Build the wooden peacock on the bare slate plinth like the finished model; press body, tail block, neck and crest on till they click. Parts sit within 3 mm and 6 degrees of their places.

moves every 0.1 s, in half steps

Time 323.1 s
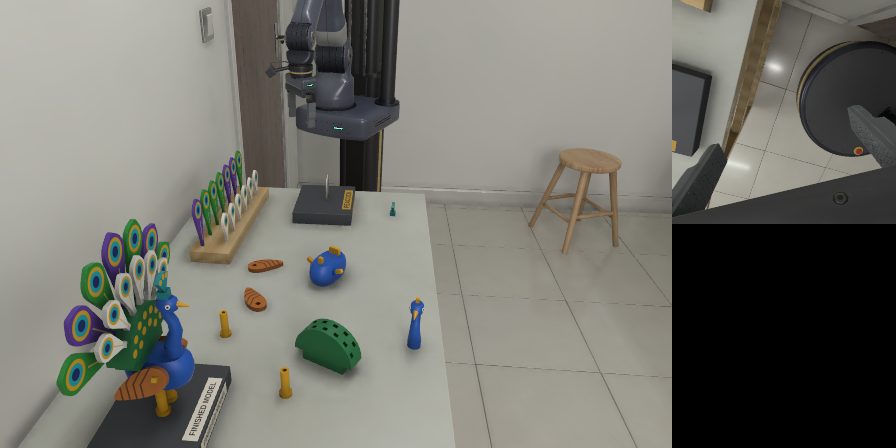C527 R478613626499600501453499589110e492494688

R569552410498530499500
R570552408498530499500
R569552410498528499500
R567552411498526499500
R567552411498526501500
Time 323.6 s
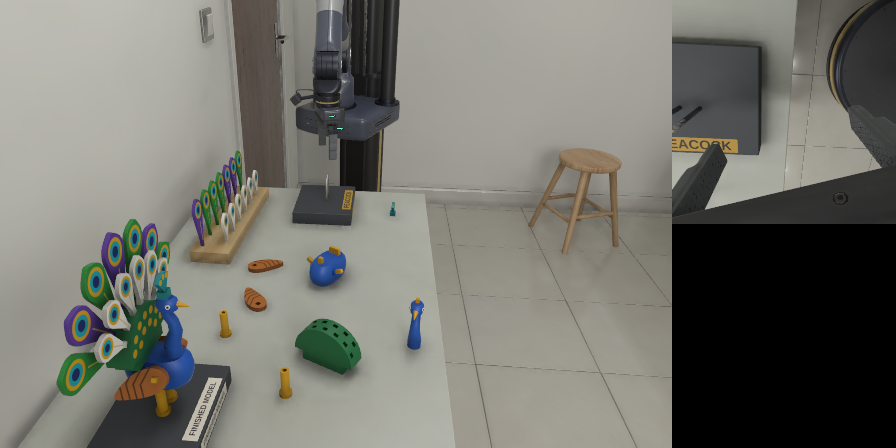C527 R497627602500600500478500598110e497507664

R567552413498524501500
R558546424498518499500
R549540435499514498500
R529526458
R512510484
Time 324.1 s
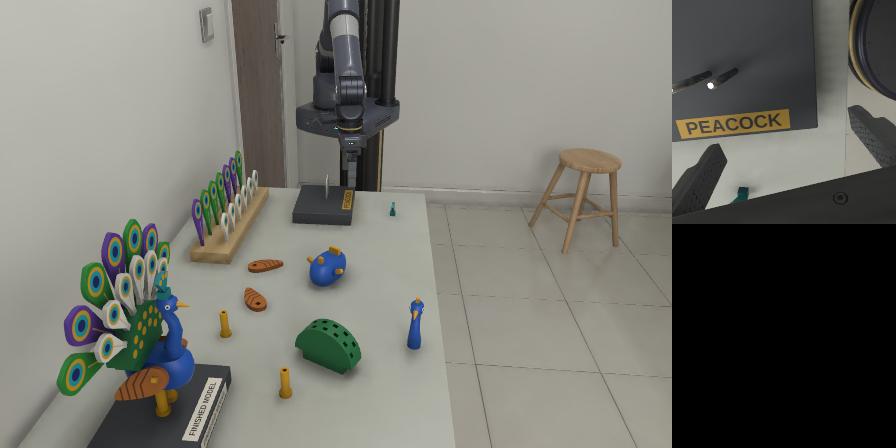C527 R510638586500600501491499600110e505522649

R499500498498502499500
R499498502
hold
R499492502
R499480502e500482500
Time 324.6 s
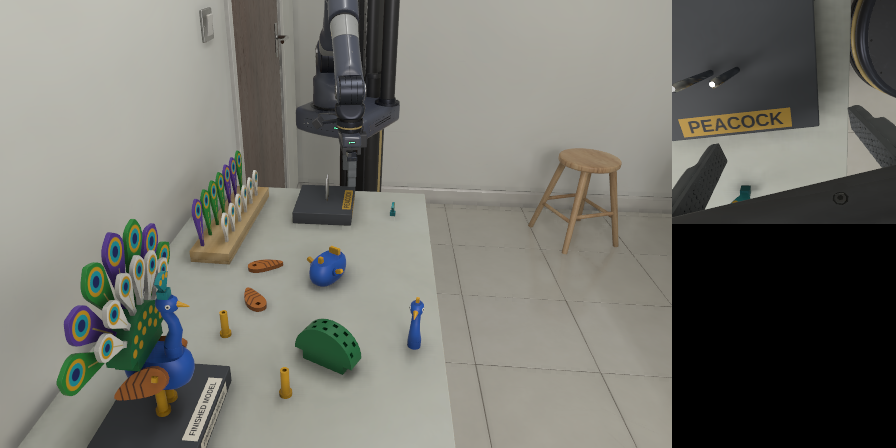C527 R510637586500600500492500600110e505521649

R499464502e502464499
R501450502e502454499
R499446502e501452504
R498450501e501456502
R499458502e500460500
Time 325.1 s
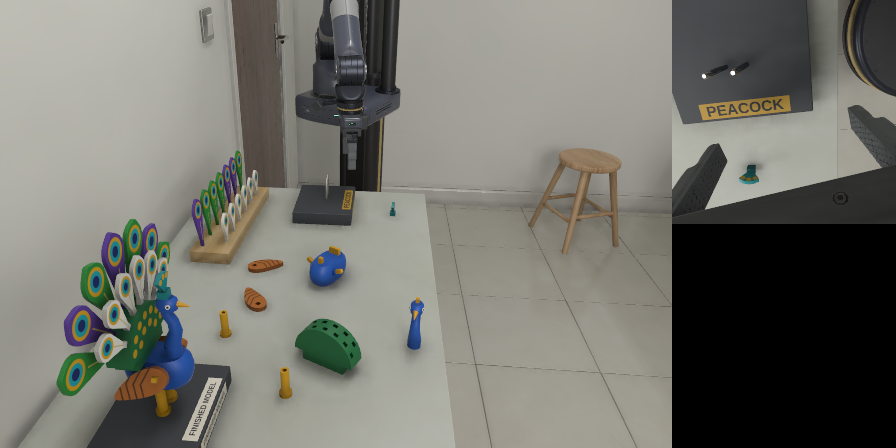C527 R510624586500600500492500600110e504510649

R501464502e501462498
R501476502e502470493
R499490502e501488496
R499498502
hold
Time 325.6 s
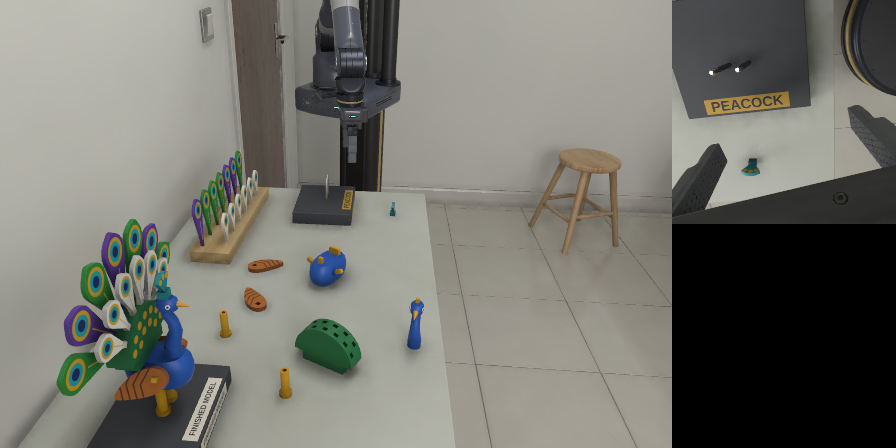C527 R510620586500600500492500600110e505504648

hold
hold
B500501500
B499505499
B499511498
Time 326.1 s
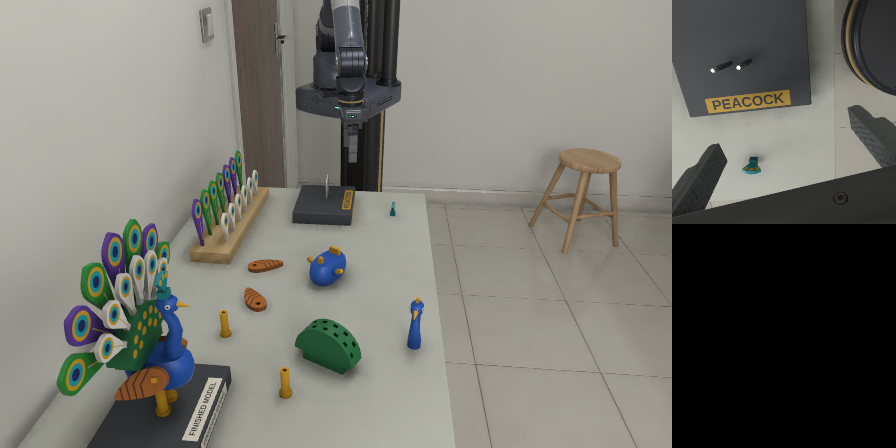C527 R511620585500600500492500600110e505504648

B498518497
B497525495
B497531494
B497537493
B496542493
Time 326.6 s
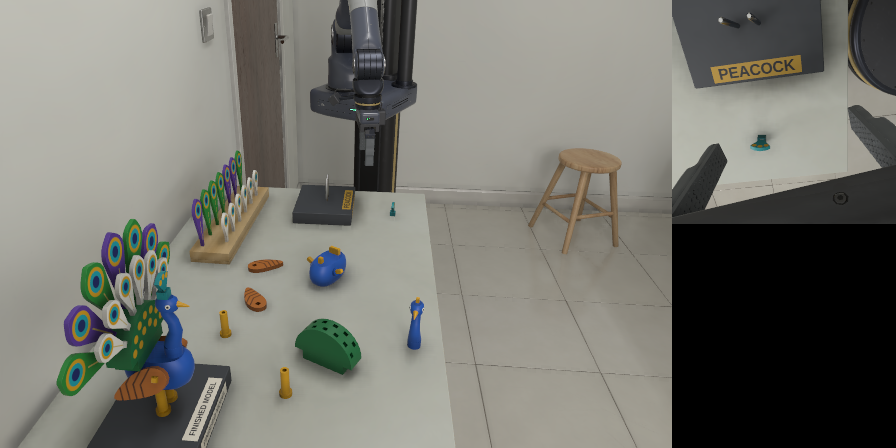C527 R523620578500600500494500600110e517504642

B495547491
B494552490
B494556490
B494560489
B494563488
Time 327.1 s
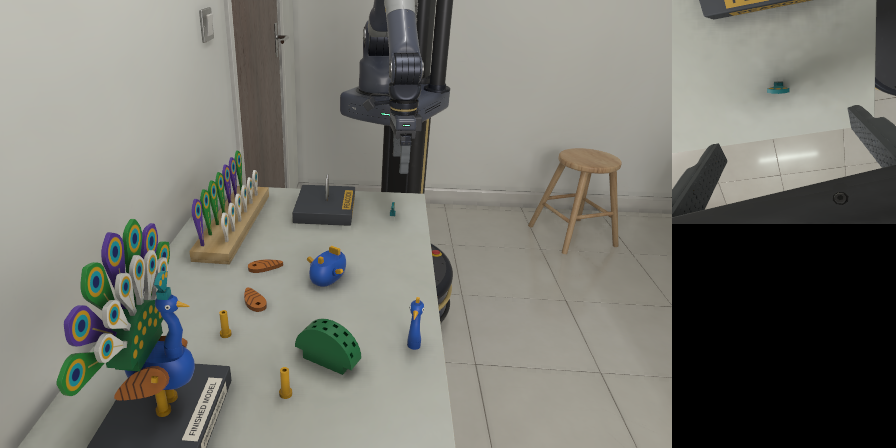C527 R544620565500600500498500600110e540504629

B494566488
B493570487
B493571487
B493572487
B493573487
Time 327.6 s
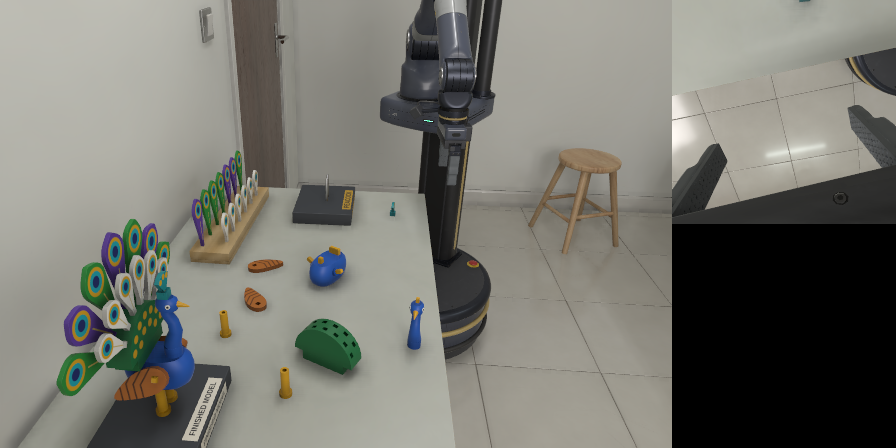C527 R571620547500600500503500600110e569504612

B493573486
B493572486
B493572487
B493571487
B493569487
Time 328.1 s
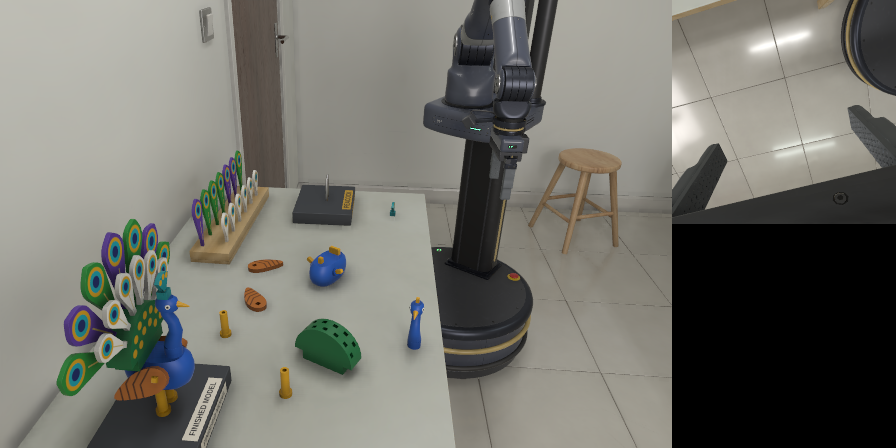C527 R596620527500600500508500600110e598504592

B494565488
B494562489
B494558489
B495554490
B495548491
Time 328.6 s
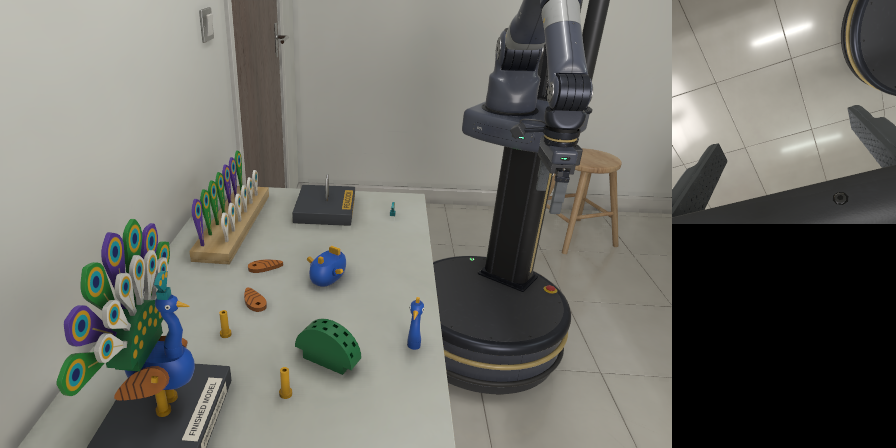C527 R617620509500600500512500599110e622504574

B496544492
B496539492
B497533494
B497527495
B498522496
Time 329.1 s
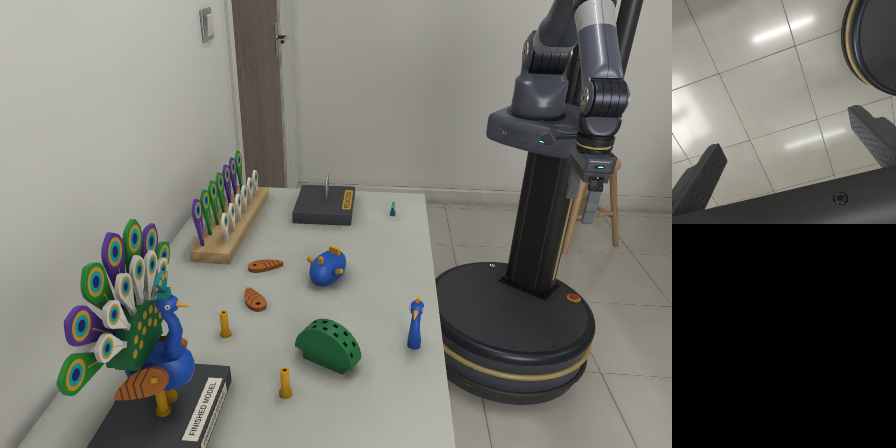C527 R628620499500600500514500599110e635504562

B498516497
B499509499
B500503499
B504503495
B509508489
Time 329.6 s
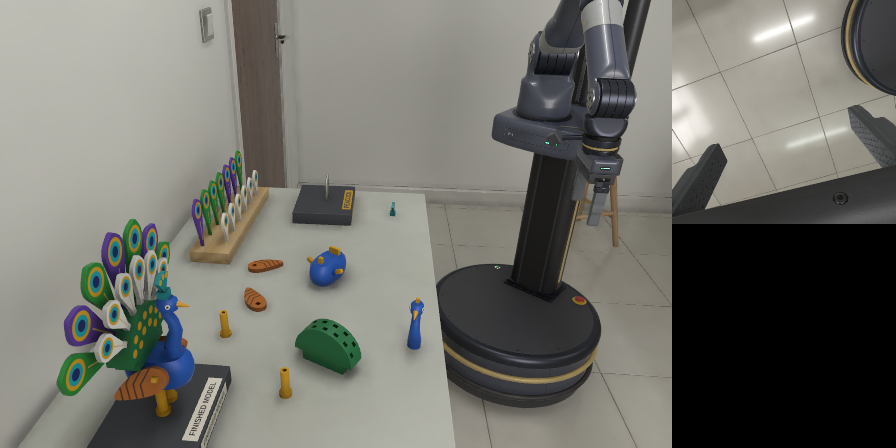C527 R628620497500600500516500599110e638504559

B515514483
B520519477
B525523471
B530528465
B534531461
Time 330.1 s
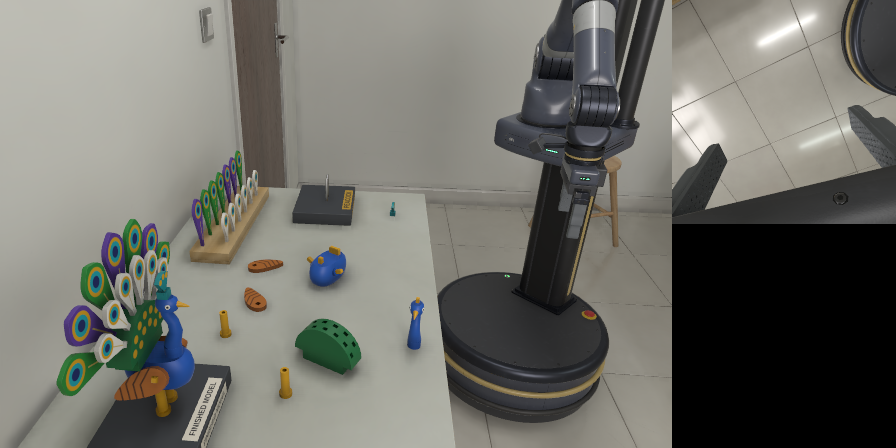C527 R613620483500600500526500597110e630504546

B539535455
B543538451
B546541448
B549543445
B551544442
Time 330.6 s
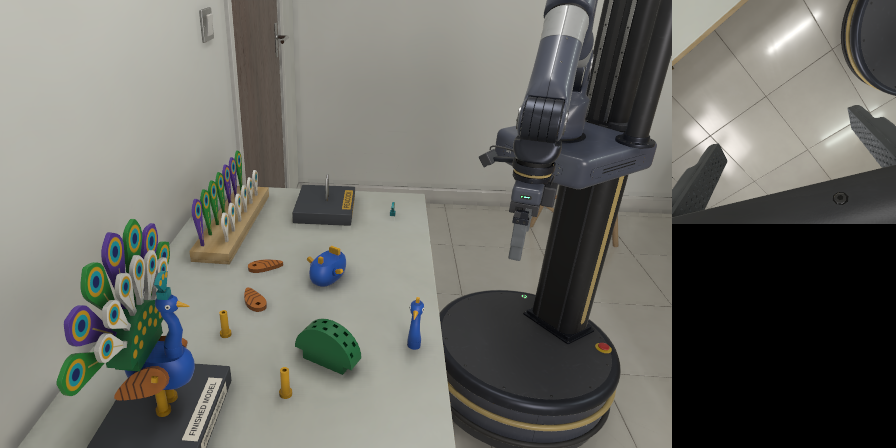C527 R581620462500600500544500590110e610504521

B552545440
B554546439
B555547438
B555548438
B554548438
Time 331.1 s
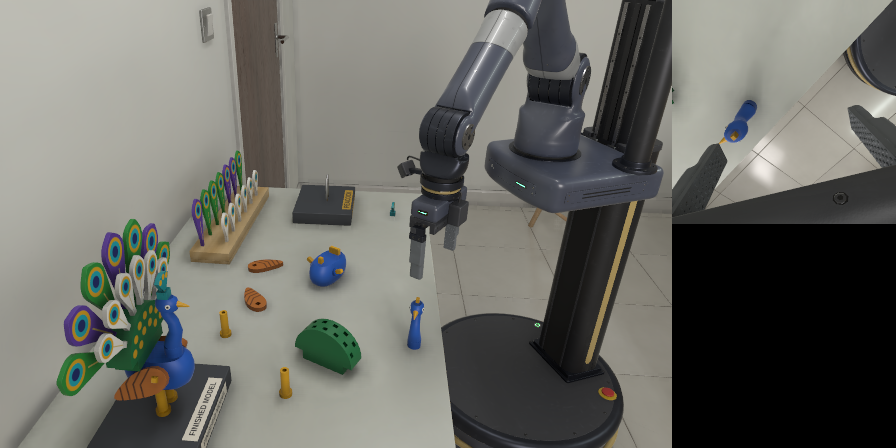C527 R538620446500600500563500577110e580504498

B552546441
B551544442
B549542445
B546541447
B542537452
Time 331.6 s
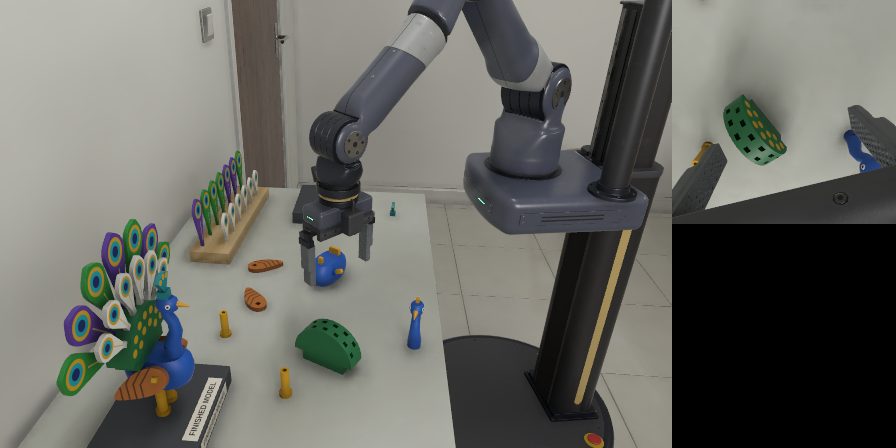C527 R497620441500600500578500562110e548504482

B538534456
B534530461
B530527466
B525523472
B519518477
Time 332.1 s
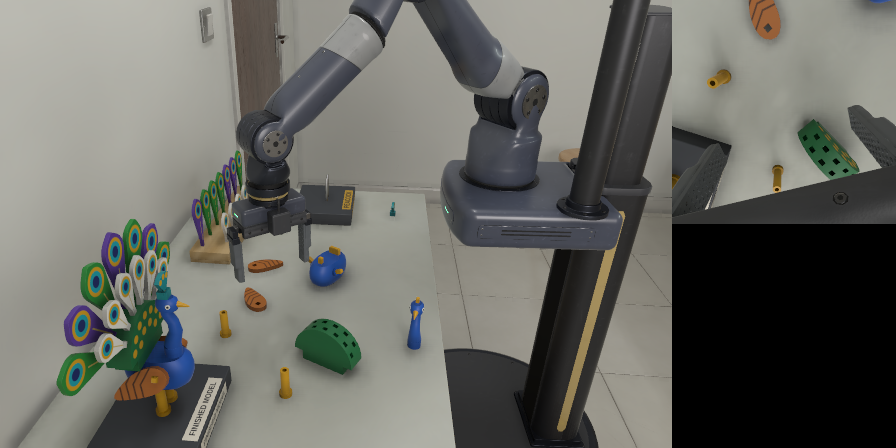C527 R470620442500600500586500552110e526504476

B513513483
B508508489
B504504496
hold
hold
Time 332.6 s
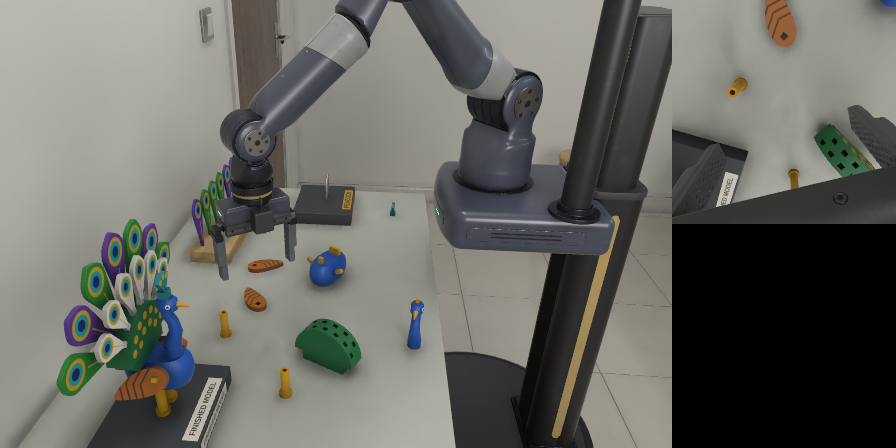C527 R466620443500600500587500549110e520504475

hold
R479510506500500500460
R455522511500500500460
R434534518500500500460
R427542520500500500460
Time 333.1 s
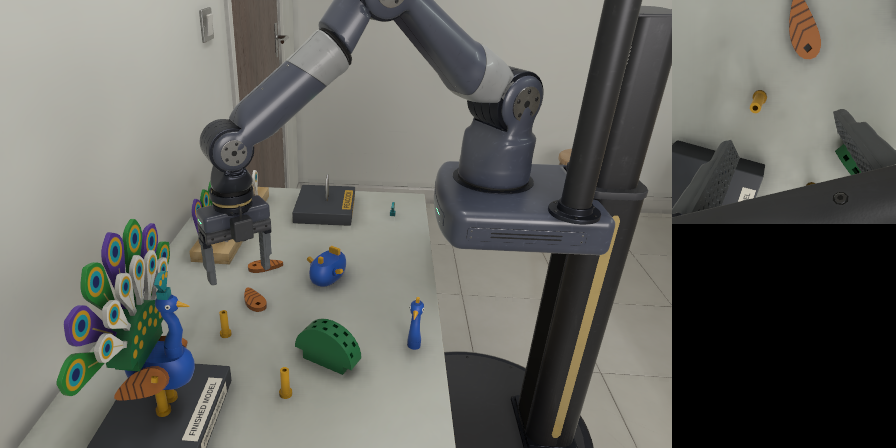C527 R455626446501600500587499549082e514511475

R436544517500500500460
R456538513501500502460
R479520506501500502463
R497504503
hold
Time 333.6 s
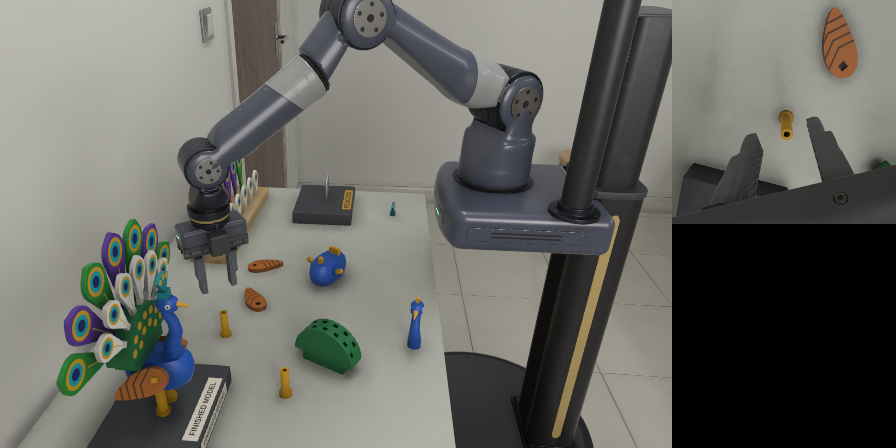C527 R447633448501600500587499549037e507522476

hold
R501498502
hold
R505510494
R507530483498500501500
R510546478
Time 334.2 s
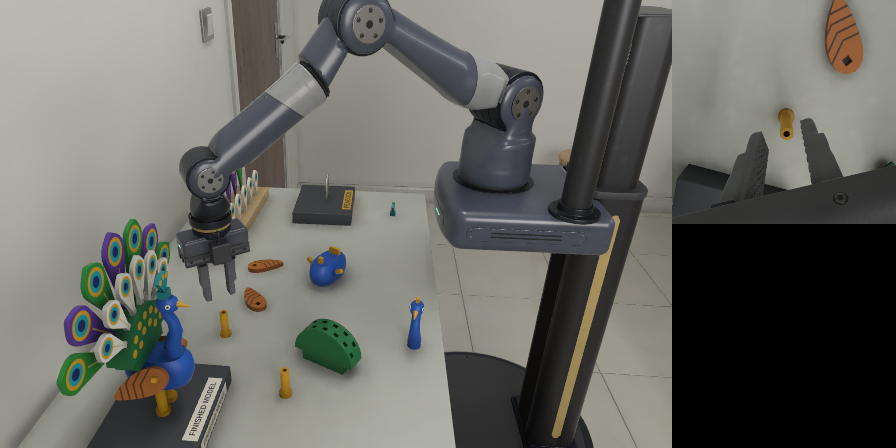C527 R447637445500600500587500549032e507524474

R511552480
R508550485
R505544494
R502530499
hold
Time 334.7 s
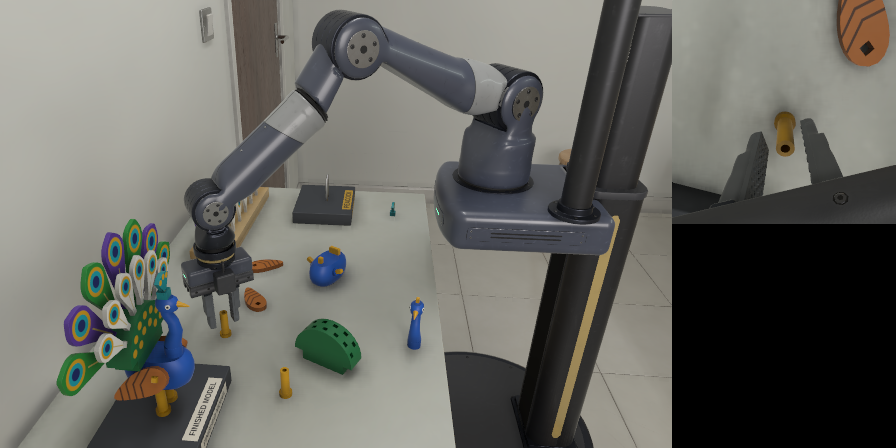C527 R448649442500600500587500549032e504532471

hold
hold
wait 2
R503496503
hold
hold
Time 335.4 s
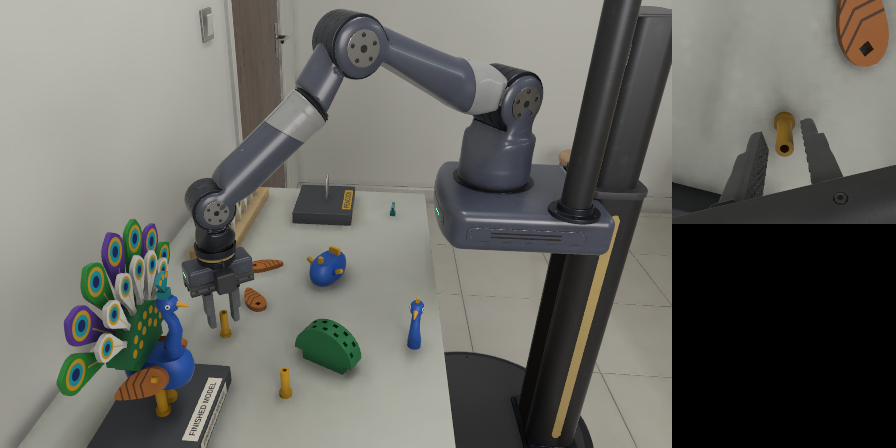C527 R449648443500600500587500549032e504532471

hold
R503498503500500500479
hold
R501498502
hold
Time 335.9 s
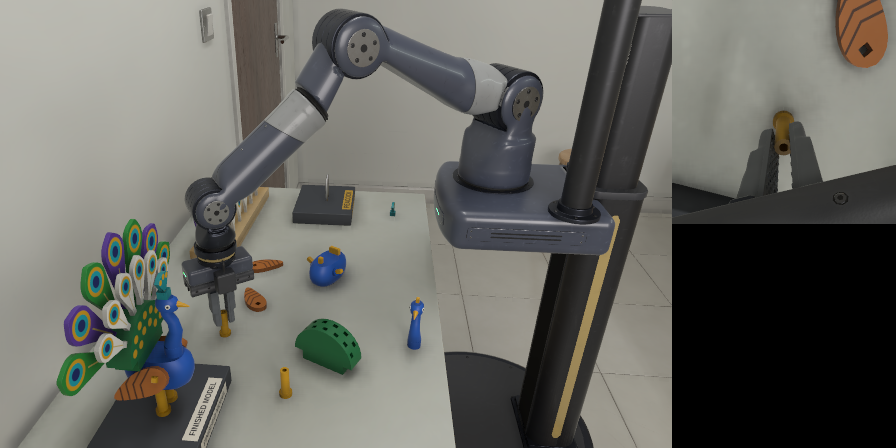C527 R449648443500600500587500549013e504532471

hold
R502498501500500500497
hold
hold
R502488501
R504470505498502501500
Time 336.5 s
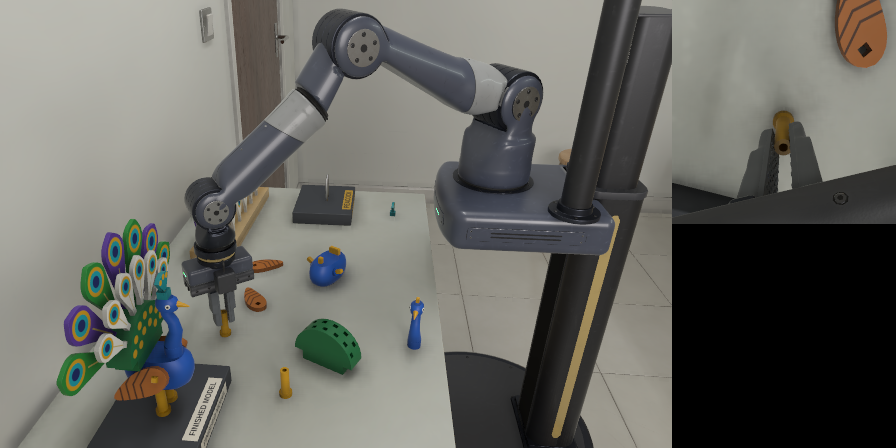C527 R449648443500600500587500549012e504531471

R509456522
R517452549500506500500
R527456575500508500500
R535458596500510500500
R541462609500512500500
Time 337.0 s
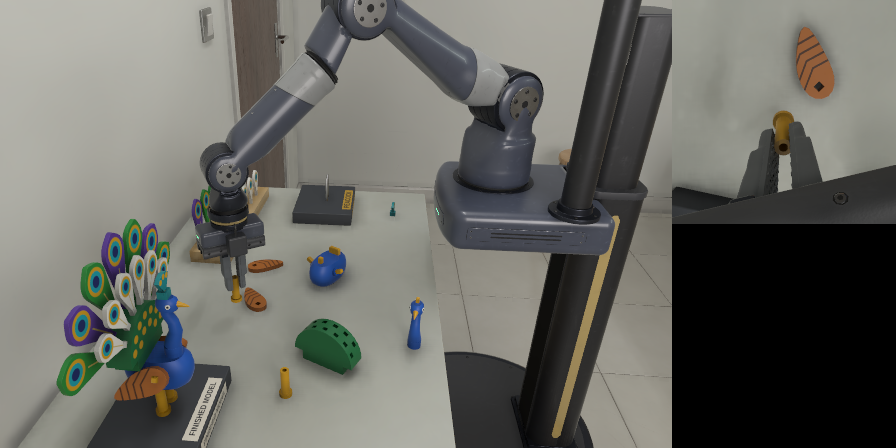C527 R454636458500600499590500544012e508516480

R543466612502514499500
R543472612502514499500
R540474611500514500500
R540474611500516500500
R543476612502516499500
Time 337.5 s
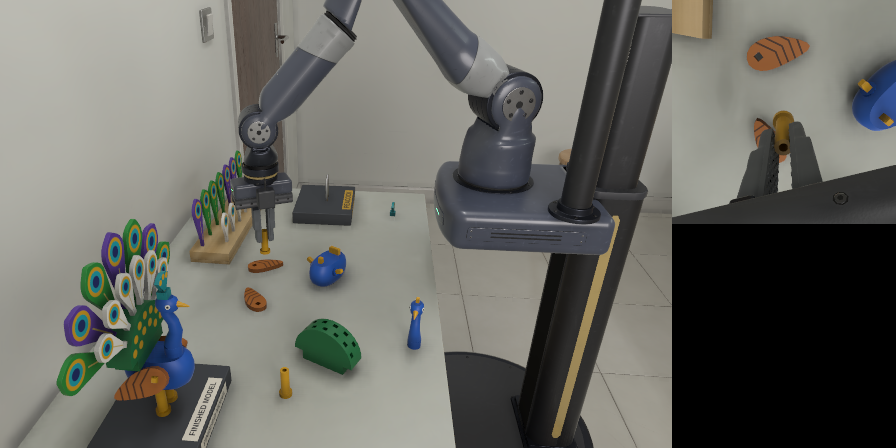C527 R464629488500600499595501531012e514502498

R543478612502516499500
R541478615500518500500
R541478613500518500500
R541480615502516499500
R543482614502516499500
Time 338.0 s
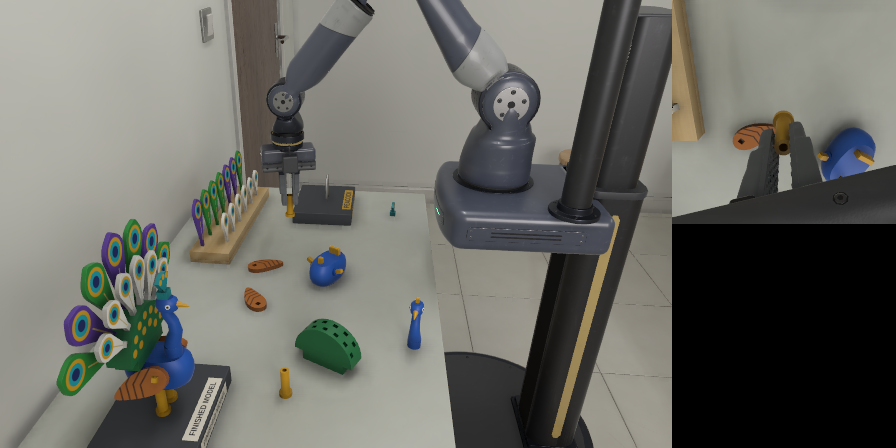C527 R475623519500600499599500516012e522494515

R540482611502516499500
R541482613502516499500
R541484615500516500500
R541486615500516500500
R541488613502514499500
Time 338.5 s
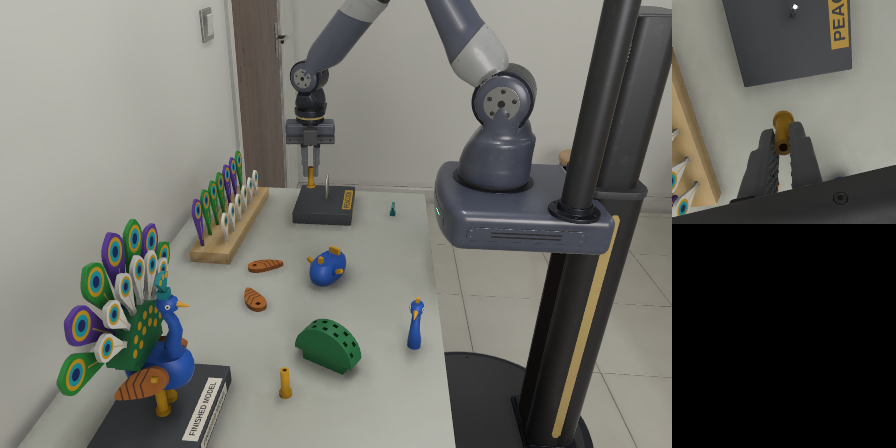C527 R485619549499600499600501501012e530491531

R543492612502514499500
R540496611502512499500
R534504598502510499500
R527514575
R517516543500504500500
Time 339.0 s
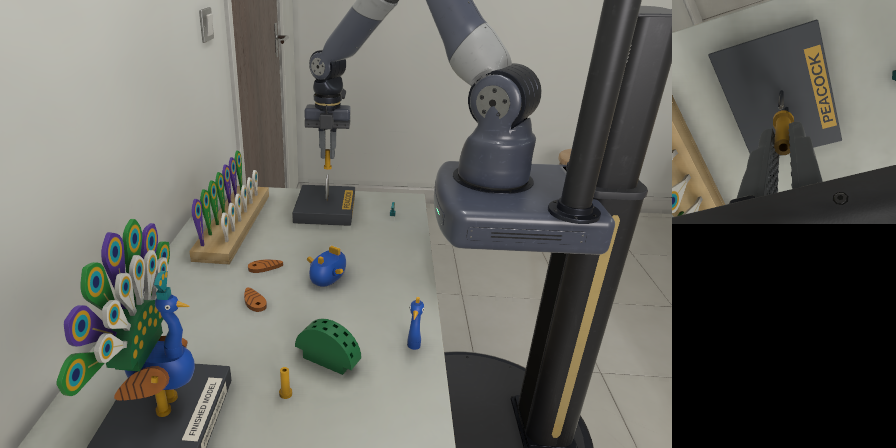C527 R495620576500600500600500491012e535493545

R508510519
hold
R499498498502500499500
hold
hold
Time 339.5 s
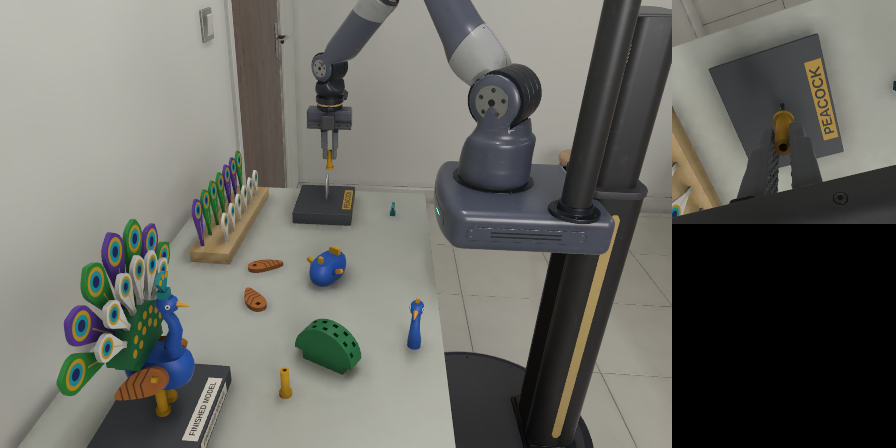C527 R495621579500600500600500490012e535494547

R498504494
R495508489
R495506489
R496504493
R497504497
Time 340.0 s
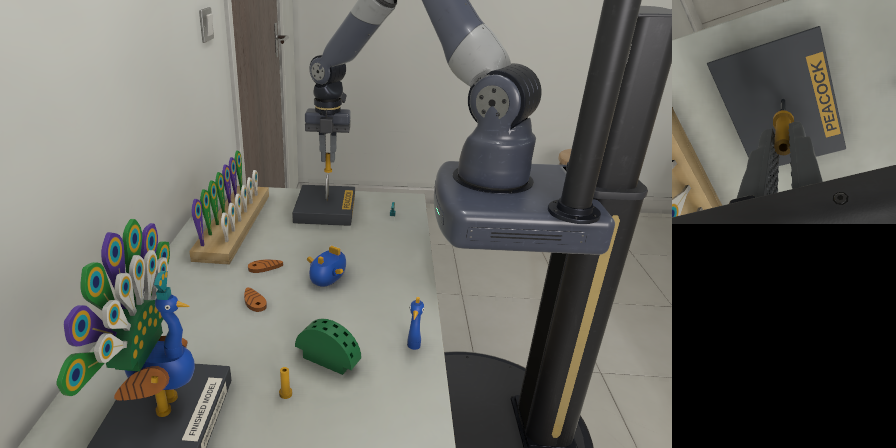C527 R494622577500600500599500490012e534495547

R499506498
R502506499
R502508499
R500508500
R500510500
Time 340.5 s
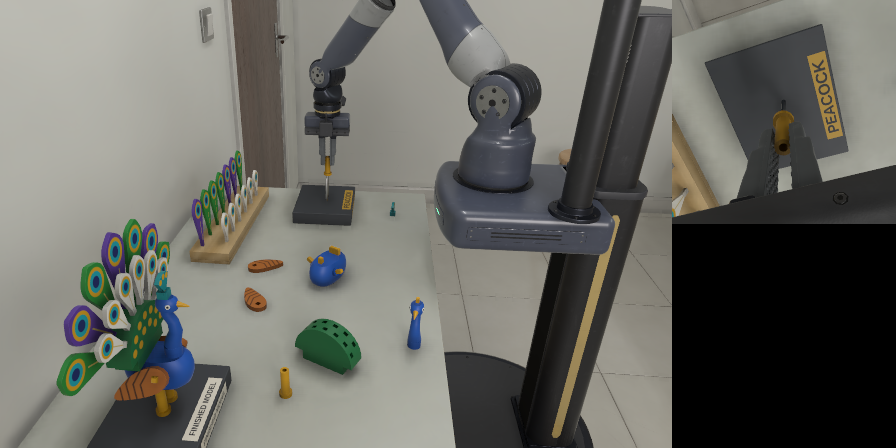C527 R494624577500600500599500490012e533496547

R502514499
R502520499
R502528499
R500536500
R502540499
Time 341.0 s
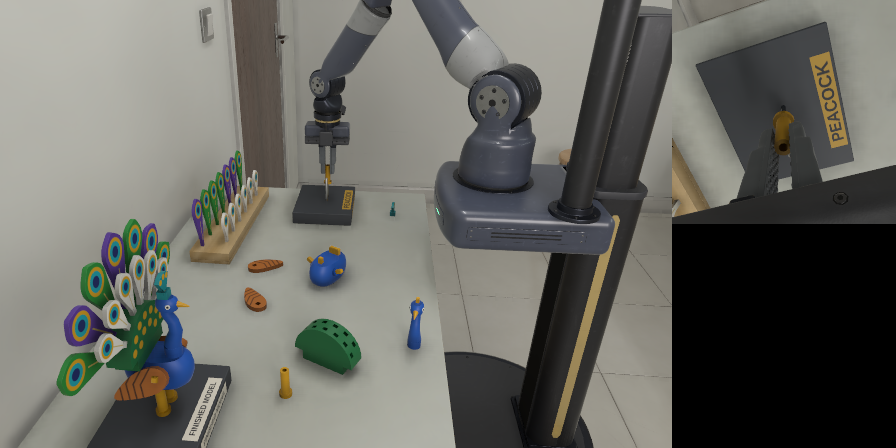C527 R494631577500600500599500490012e529500550

R502540499
R502532499
R500524500
R500516500
R502512499
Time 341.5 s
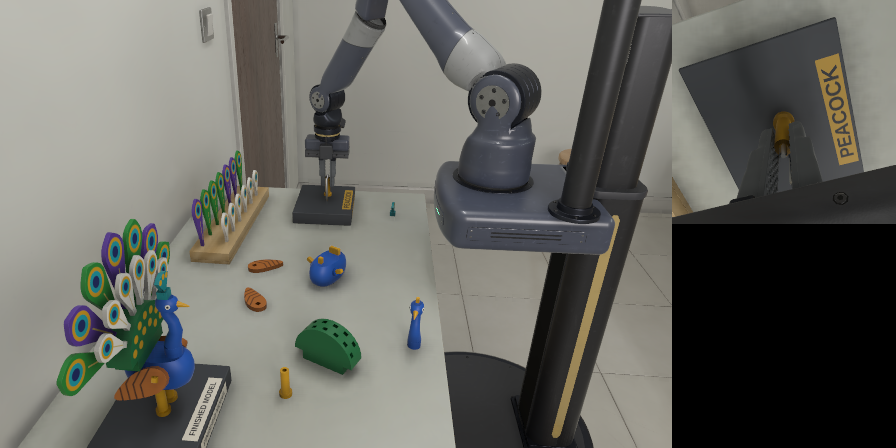C527 R494639577500600500599500490012e526506553

hold
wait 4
R501500498
hold
hold
R501500498500500500519
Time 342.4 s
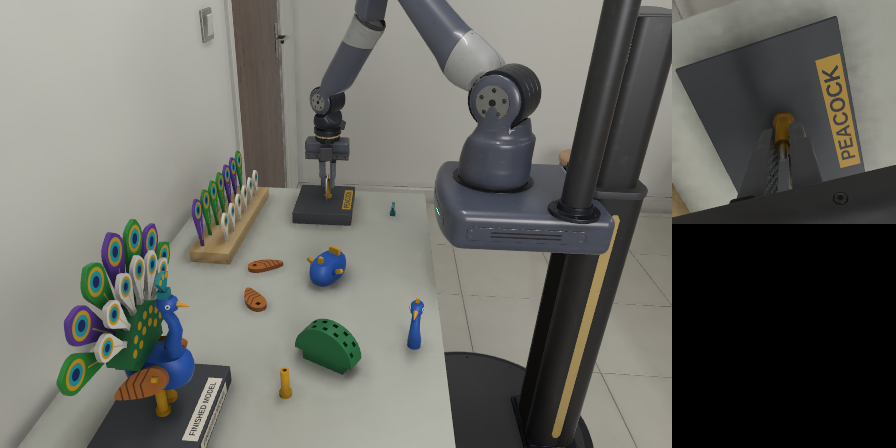C527 R494640577500600500599500490012e525506553

hold
hold
hold
R500494500
R500476500
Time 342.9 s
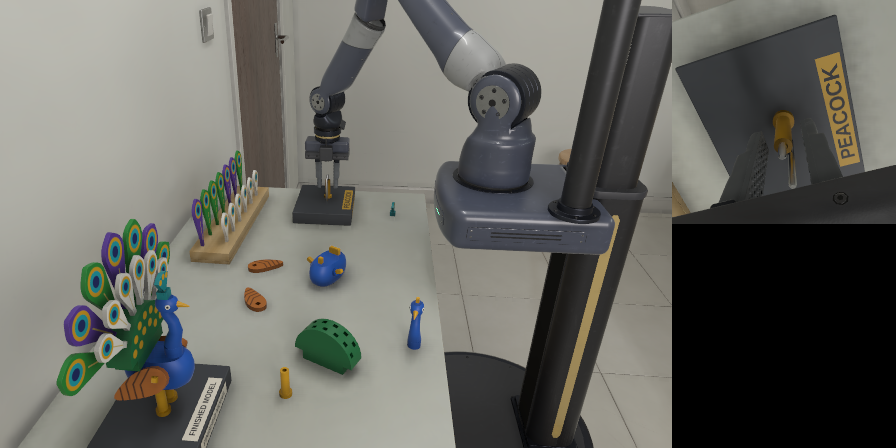C527 R494639576500600500599500490031e525506553

R501456498
R500450487
R499458469
R495468437
R492476406500498500500
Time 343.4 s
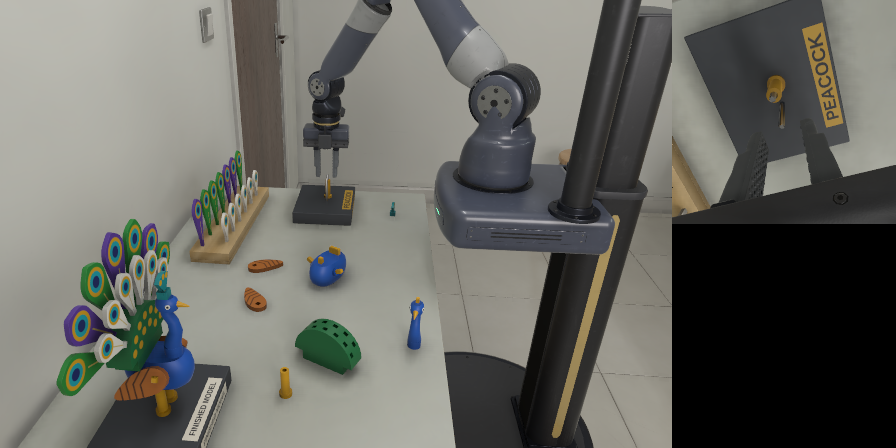C527 R493629566500600500600500490031e529497545

R488484386
R488490378498498501500
R489492376
R489494376498498501500
R487498376
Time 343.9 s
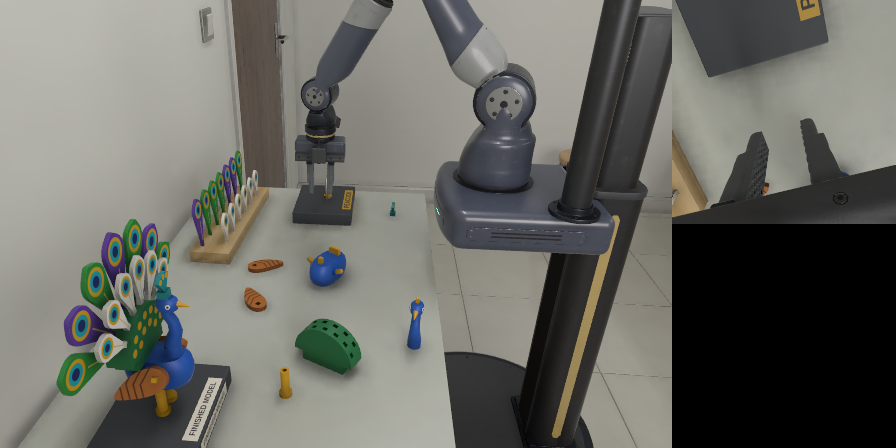C527 R490626534500600500600500492031e527492526

R488500378500498500500
R488500378
R488500378498498501500
R488502378
R488504378498498501500
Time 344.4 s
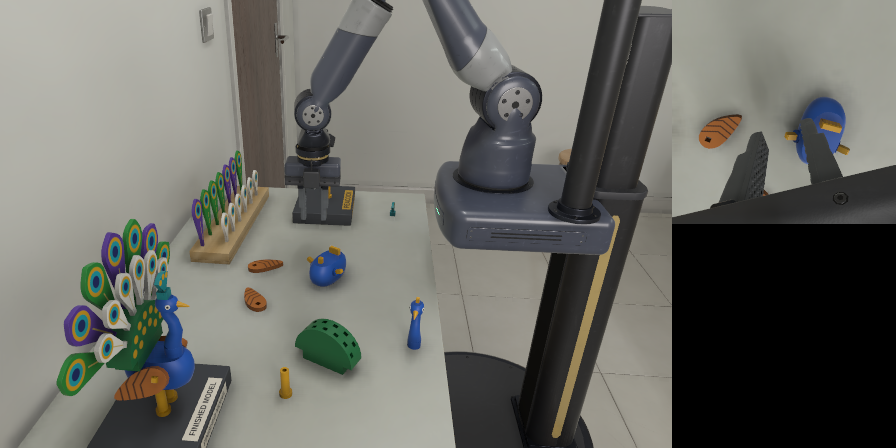C527 R487627500500600501600500494031e524492506

R489504380
R488504378498496499500
R486504377
R487506381498498501500
R486508379
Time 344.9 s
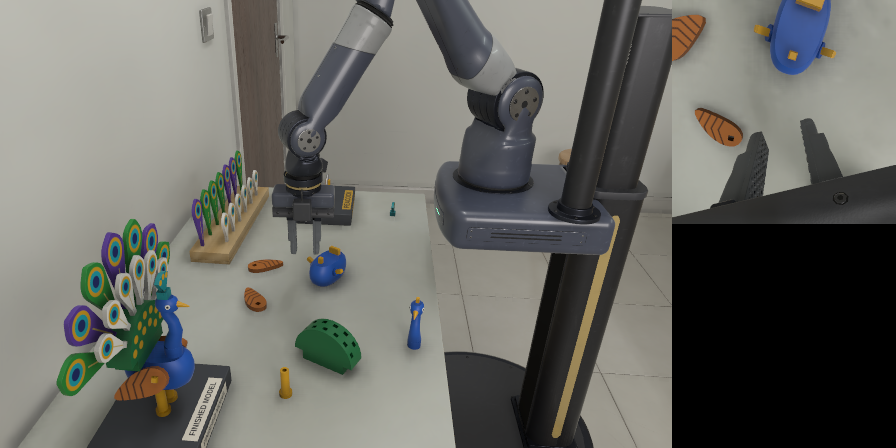C527 R484628467500600500600500496031e523496486

R487508376500498500500
R487508376
R488508378498498501500
R487510381498498501500
R489512380498498501500
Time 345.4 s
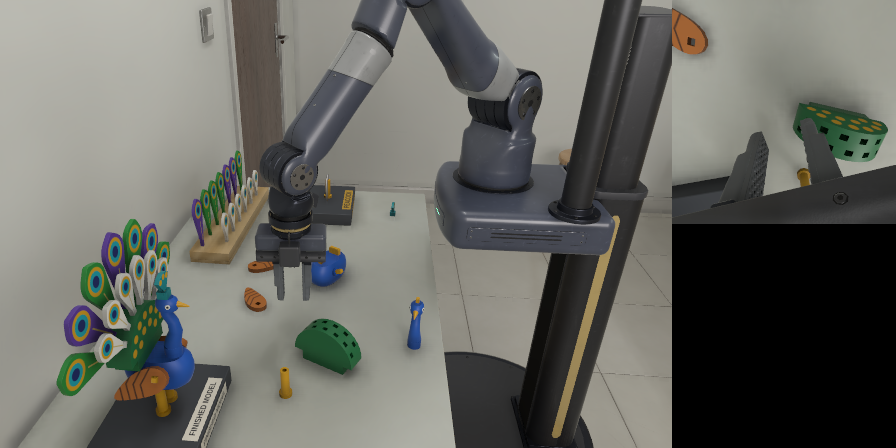C527 R481631434500600501600500498031e523505468

R489516382498498501500
R488520386
R491526409
R494528433
R496518468
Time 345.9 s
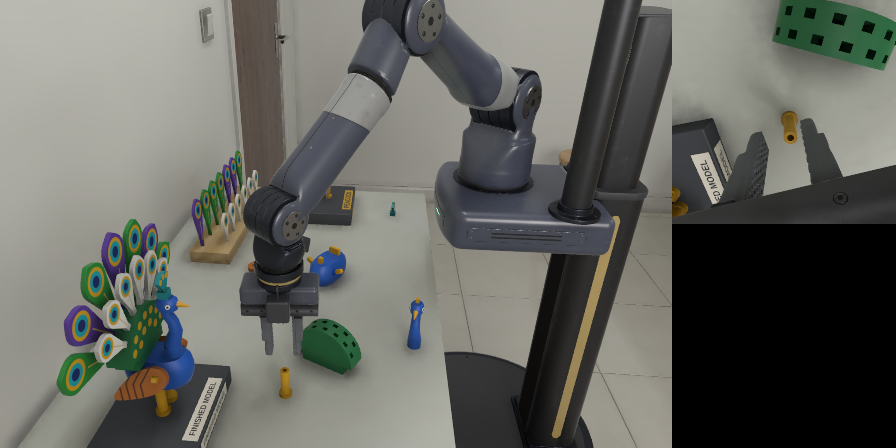C527 R479638409500600500600500499031e523520453

hold
R501498502
hold
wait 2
R501498504
R499498504
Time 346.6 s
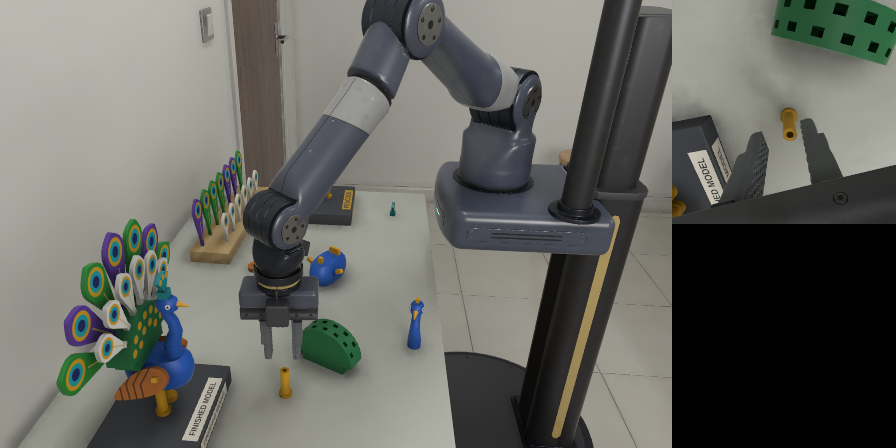C527 R478638409500600500600500498031e523521453

hold
hold
hold
R505522490500498500500
R509544481
R508550485
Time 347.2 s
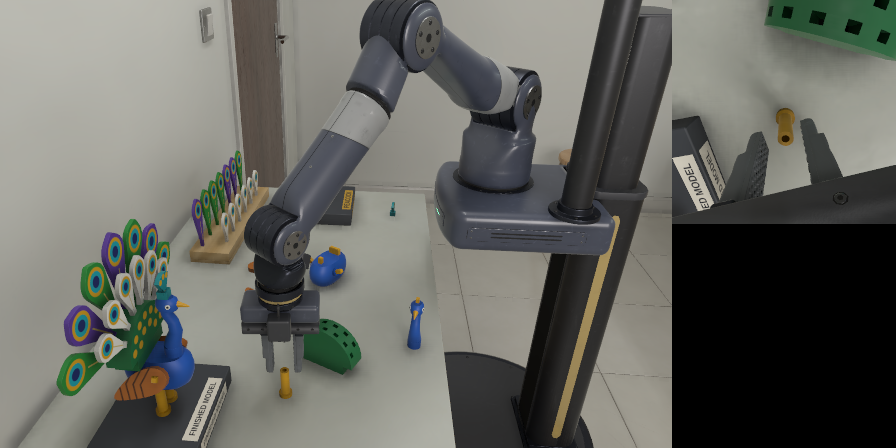C527 R479644406500600500600500499031e522525451

R503540495
R502524501
hold
hold
hold
R500498500500500500479
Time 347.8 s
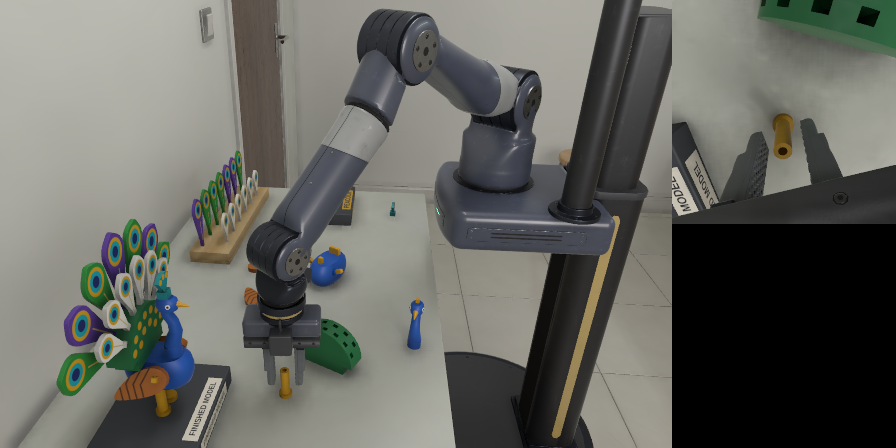C527 R479649406500600500600500499031e521529449

hold
hold
hold
hold
R502498501500500500497
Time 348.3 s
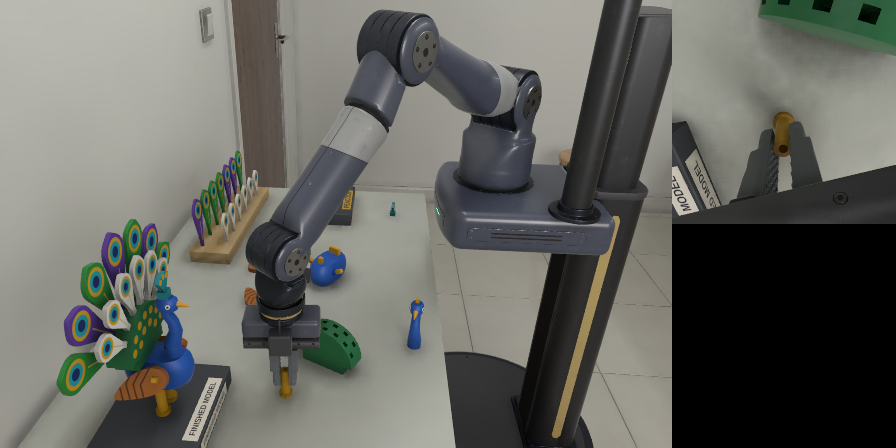C527 R479649406500600500600500499012e521530449

R503494503
R502476506
R498454513
R494442542
R489440574500502500500
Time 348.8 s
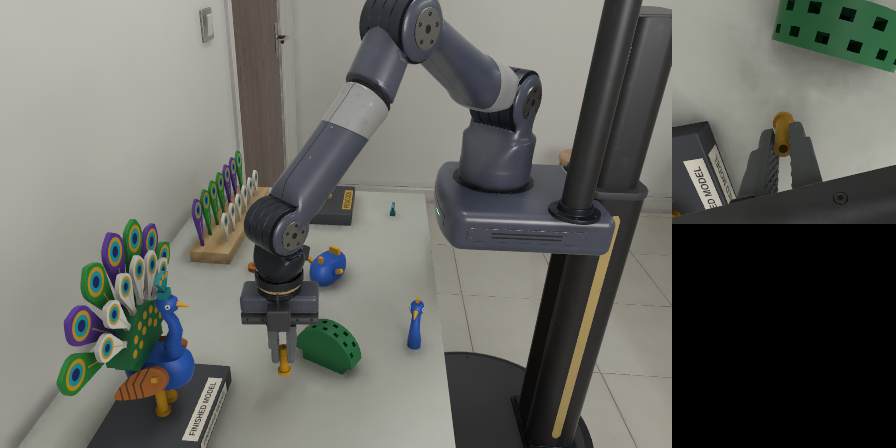C527 R478639412500600500600500499012e522523452

R487444602
R489448614
R492452624500502500500
R495458627
R498464624500502500500
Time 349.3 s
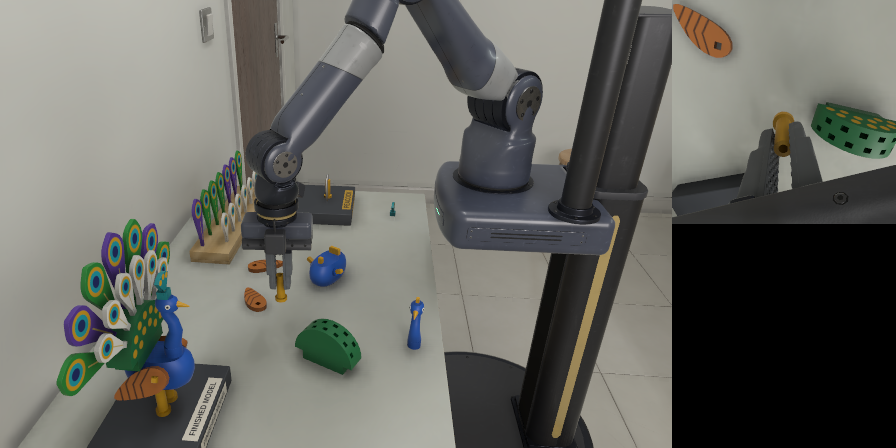C527 R475627444500600499600500497012e522505471

R500468623
R503470627502502499500
R504472629502502499500
R505474628502502499500
R508476629
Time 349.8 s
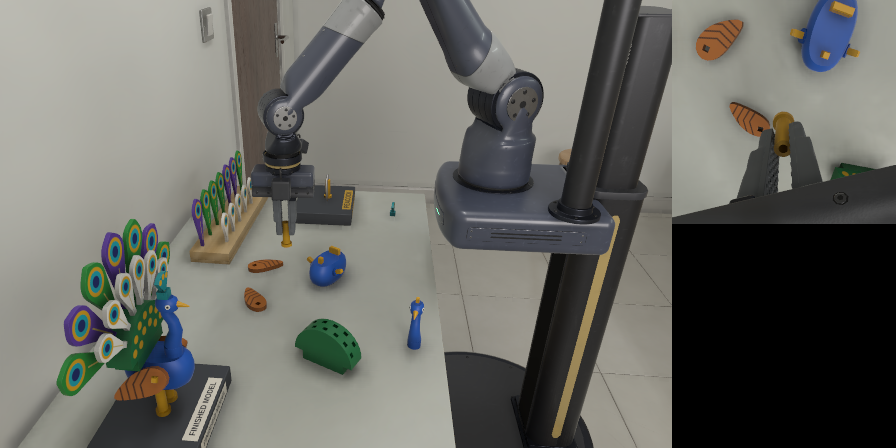C527 R475619478500600500600500496012e524494491

R512478628500502500500
R514480629500504500500
R516484629
R519486630502502499500
R520488628502502499500
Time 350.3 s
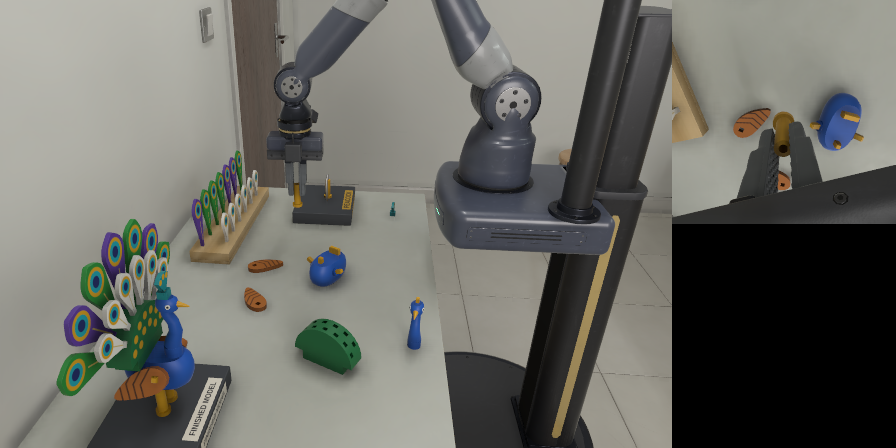C527 R479615512500600499600500493012e529488510

R522490627
R526492628502502499500
R528496627
R530500627502502499500
R533506624
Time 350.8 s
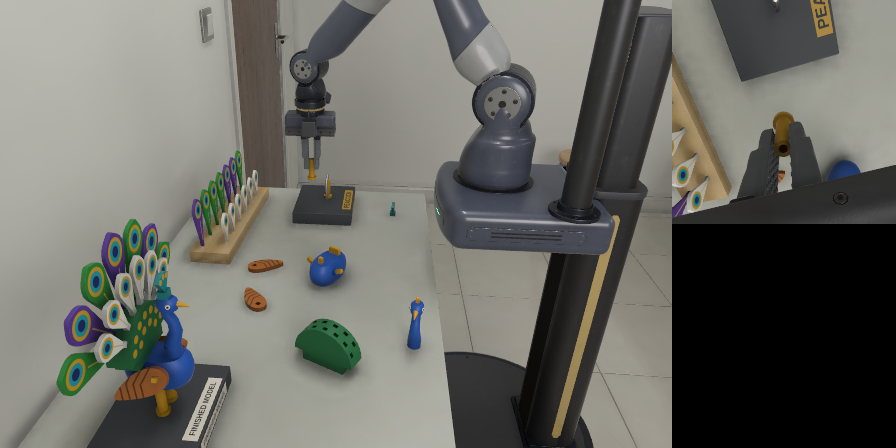C527 R486614547500600499600500492012e533487527

R538512624502502501500
R538518618
R530528591500502500500
R522534564
R512524532
